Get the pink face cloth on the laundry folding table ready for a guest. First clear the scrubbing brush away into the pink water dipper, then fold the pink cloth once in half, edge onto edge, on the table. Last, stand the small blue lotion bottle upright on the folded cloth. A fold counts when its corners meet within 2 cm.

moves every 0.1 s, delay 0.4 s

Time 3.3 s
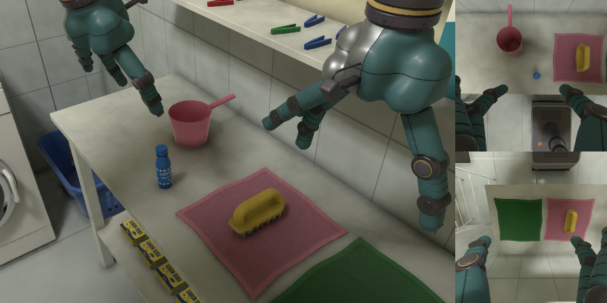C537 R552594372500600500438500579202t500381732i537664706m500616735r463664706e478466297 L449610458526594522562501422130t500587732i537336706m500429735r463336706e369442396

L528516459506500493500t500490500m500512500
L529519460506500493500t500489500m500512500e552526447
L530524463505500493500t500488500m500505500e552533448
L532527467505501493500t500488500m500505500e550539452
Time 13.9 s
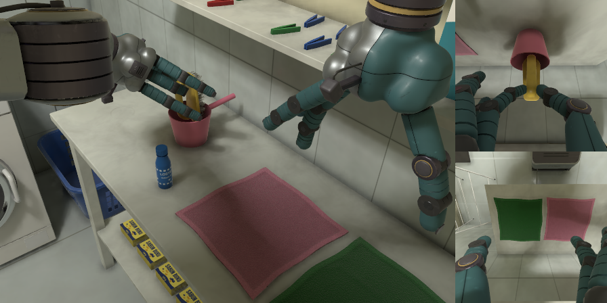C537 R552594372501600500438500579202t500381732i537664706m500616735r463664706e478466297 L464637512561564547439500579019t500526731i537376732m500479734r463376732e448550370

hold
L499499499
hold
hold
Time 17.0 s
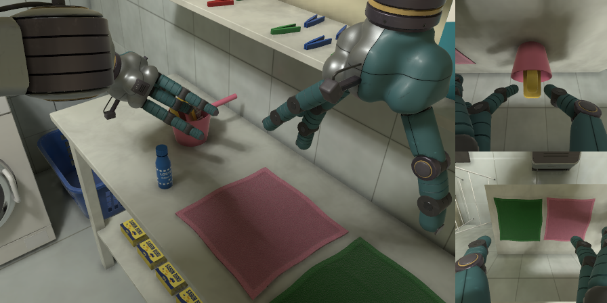C537 R552595372500600500438500579202t500381732i537664706m500616735r463664706e478466297 L464645511561564547439500579064t500548732i537338708m500455735r463338708e447548373

R493513500501510500500t500510499m500489499 L478469482499499500500t500496499m500506499e502480490
R492517501501513500500t500507500m500489500 L479465476496495500500t500488498i500504503m500517496r500504503e503472480
R492521501501515500500t500506500m500489500 L485469473492491500500t500499500i500495496m500502500r500495496e503464473
R492522500502515500500t500506500m500488500 L495480474490488501500t500493499i500496497m500509498r500496497e501463471
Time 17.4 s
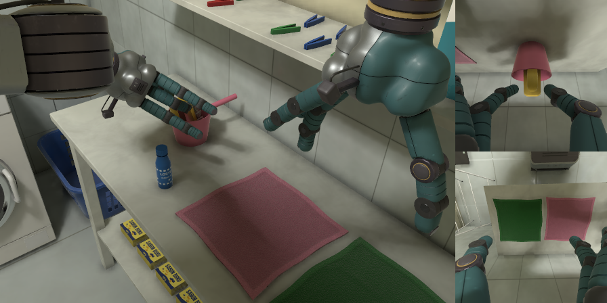C537 R551596372500600500441500580196t500386732i537664706m500611735r463664706e478466297 L463643510561564547439500579062t500547732i537336707m500457734r463336707e448547372

R492521501502515500500t500507500m500489500 L505489478488486501500t500504502i500489490m500490503r500489490e499464473
R491522501501515500500t500508500m500489500 L508495480487484501500i500495495m500492502r500495495
R491522502501515500500t500508500m500488500 L509495482488484501500t500504501
R492520502502515500500t500508499m500488500 L509495481488485501500i500499499r500499499
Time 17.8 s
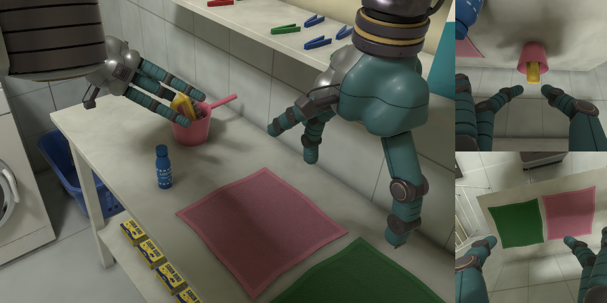C537 R548605373500600502460499592169t500398732i537664706m500594735r463664706e478467299 L454629499556567549431505572043t500540731i537343713m500468732r463343713e449530359

R492519502502515500500t500508499m500488500 L509495481488485501500e492466486
R494517503502515500500t500509499m500488500 L509495481488485501500e491468490
R494517504501515500500t500509500m500488500 L509496481488485501500e490469495
R495516505501515500500t500510500m500488500 L510497482488485501500e490472500
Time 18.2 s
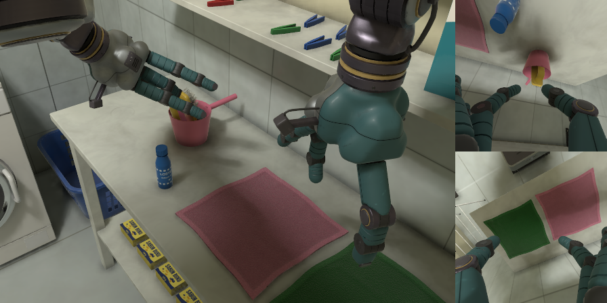C537 R545616374500600503484497599146t500407733i537664706m500580735r463664706e478469303 L458627490545575548416516553054t500542732i537337707m500460734r463336707e447515349

R496515506501514500500t500511500m500488500 L511498484488485501500e492478503
R498513507502514500500t500511500m500488500 L513500484488485500500e495487505
R498513507502515500500t500510500m500488500 L515502484488485500500e498496505
R499512508502515500500t500510500m500488500 L516505485488485500500e502505506
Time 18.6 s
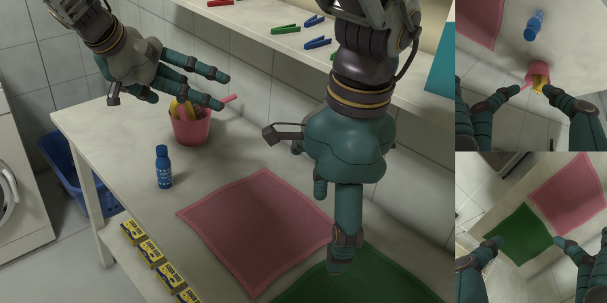C537 R543625375500600505508495600121t500416732i537664706m500565735r463664706e478471307 L461627481533584544407523528055t500543732i537335706m500460734r463335706e442501345

R500510508501515500500t500511500m500488500 L518506487488486500500e505511508
R501508509501515500500t500512500m500495500 L519508487488486500500e507517511
R501508510501515500500t500512500m500495500 L520511488488485499500
R502508510502515500500t500512500 L522512488488485499500
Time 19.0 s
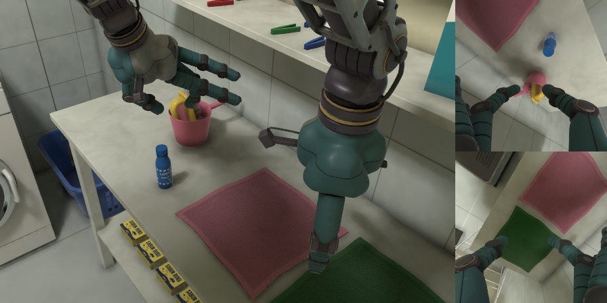C537 R543632378501600508531492595095t500428732i537664706m500551735r463664706e479474311 L468628474523591536403524501055t500543732i537336706m500460734r463336706e441498344

R501508510502515500500t500512500 L523512489488485499500
R502508510501515500500t500512500 L523511489488486498500
R502507510501515500500t500502500m500496499 L522512489489486498500
R501506510501513500500t500508498i500494505m500485496r500494505 L521512490489487498500
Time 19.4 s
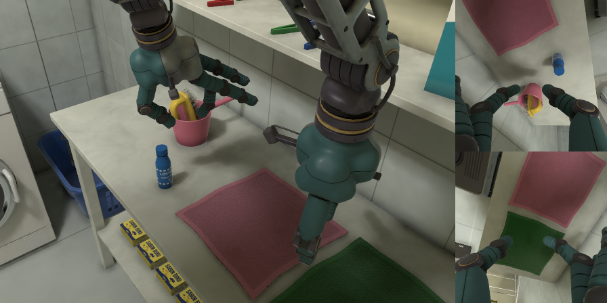C537 R544636382502600509553491584074t500441732i537664706m500543735r463664706e478477317 L477633468515596524406522474055t500543732i537336706m500460734r463336706e444505347

R501505507501511499500t500504500i500500501m500501500r500500501 L519510490490488498500
R500503505501508499500t500506499i500499501m500496499r500499501 L513506493493491498500
R499501503501504499500t500502501i500503497m500508502r500503497 L508503495496495498500
L503500498498498498500
